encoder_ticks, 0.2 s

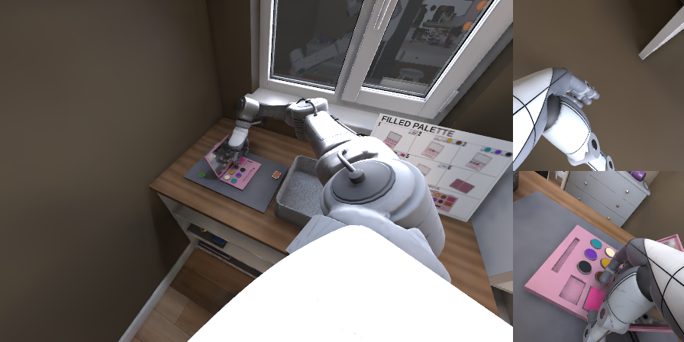R joints 52 57 -71 40 -54 87 59, 603 -433 835, -7 -2 -100, -27 96 0, 27, tips 15 21 122, 17 81 124, 7 47 79, -11 44 70. L joints -2 69 56 141 -120 90 -52, 451 425 1298, 89 -39 -23, -35 -92 18, 104, tips 9 10 133, 25 -112 135, 6 -113 135, -11 -113 131. Torso joints 754. Base. Head -44 48. Camera 111 -54 1450, 48 -46 -75, -69 -72 0
2642,2696,1245,2508,1435,3042,2717,27,15,21,122,17,81,124,7,47,79,-11,44,70,2028,2831,2685,3649,684,3069,1456,104,9,10,133,25,-112,135,6,-113,135,-11,-113,131,754,0,0,2048,1549,2598

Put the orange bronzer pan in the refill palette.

2634,2744,1252,2578,1435,3043,2750,28,14,20,122,16,82,124,7,47,79,-11,44,71,2028,2831,2685,3650,684,3070,1456,104,9,10,133,25,-112,135,6,-113,135,-11,-113,131,754,0,0,2048,1549,2598
